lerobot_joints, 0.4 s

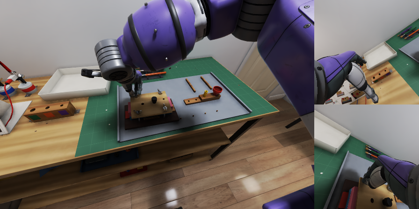R joints 141 14 -115 104 69 -78 112, 538 -3 103, 0 0 -100, 95 -32 0, 0, tips 12 44 123, 20 42 122, 4 60 125, -13 55 121. L joints 140 75 -71 106 87 -94 30, 476 353 328, 0 0 -100, -100 0 0, 96, tips 15 12 123, 21 -106 124, 4 -106 125, -13 -107 122. Torso joints 382. Base. Head -14 48. Camera 177 -19 420, 65 -16 -74, -24 -97 0
{"right_j1.pos": 140.9, "right_j2.pos": 14.4, "right_j3.pos": -115.4, "right_j4.pos": 103.9, "right_j5.pos": 69.0, "right_j6.pos": -77.6, "right_j7.pos": 112.0, "right_grip.pos": 0, "right_thumb_x.pos": 12.1, "right_thumb_y.pos": 43.9, "right_thumb_z.pos": 122.5, "right_index_x.pos": 20.4, "right_index_y.pos": 41.6, "right_index_z.pos": 121.8, "right_middle_x.pos": 4.2, "right_middle_y.pos": 59.9, "right_middle_z.pos": 124.5, "right_ring_x.pos": -12.6, "right_ring_y.pos": 55.0, "right_ring_z.pos": 120.7, "left_j1.pos": 140.0, "left_j2.pos": 74.9, "left_j3.pos": -70.9, "left_j4.pos": 105.8, "left_j5.pos": 86.5, "left_j6.pos": -93.9, "left_j7.pos": 30.1, "left_grip.pos": 100, "left_thumb_x.pos": 15.1, "left_thumb_y.pos": 12.0, "left_thumb_z.pos": 123.1, "left_index_x.pos": 21.1, "left_index_y.pos": -105.7, "left_index_z.pos": 124.2, "left_middle_x.pos": 4.0, "left_middle_y.pos": -106.2, "left_middle_z.pos": 125.3, "left_ring_x.pos": -12.5, "left_ring_y.pos": -106.9, "left_ring_z.pos": 121.5, "t1.pos": 382.2, "forward.pos": 0.0, "left.pos": 0.0, "turn_left.pos": 0.0, "pan.pos": -14.0, "tilt.pos": 48.0}

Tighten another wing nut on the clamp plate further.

{"right_j1.pos": 140.7, "right_j2.pos": 14.2, "right_j3.pos": -115.4, "right_j4.pos": 103.1, "right_j5.pos": 69.4, "right_j6.pos": -78.3, "right_j7.pos": 113.0, "right_grip.pos": 0, "right_thumb_x.pos": 17.7, "right_thumb_y.pos": 68.3, "right_thumb_z.pos": 110.0, "right_index_x.pos": 19.5, "right_index_y.pos": 33.6, "right_index_z.pos": 116.9, "right_middle_x.pos": 4.3, "right_middle_y.pos": 51.0, "right_middle_z.pos": 121.2, "right_ring_x.pos": -12.1, "right_ring_y.pos": 50.6, "right_ring_z.pos": 119.6, "left_j1.pos": 140.0, "left_j2.pos": 74.8, "left_j3.pos": -70.9, "left_j4.pos": 105.7, "left_j5.pos": 86.5, "left_j6.pos": -93.9, "left_j7.pos": 30.2, "left_grip.pos": 100, "left_thumb_x.pos": 15.1, "left_thumb_y.pos": 12.0, "left_thumb_z.pos": 123.1, "left_index_x.pos": 21.1, "left_index_y.pos": -105.7, "left_index_z.pos": 124.2, "left_middle_x.pos": 4.0, "left_middle_y.pos": -106.2, "left_middle_z.pos": 125.3, "left_ring_x.pos": -12.5, "left_ring_y.pos": -106.9, "left_ring_z.pos": 121.5, "t1.pos": 382.2, "forward.pos": 0.1, "left.pos": -0.1, "turn_left.pos": 0.0, "pan.pos": -14.0, "tilt.pos": 47.9}
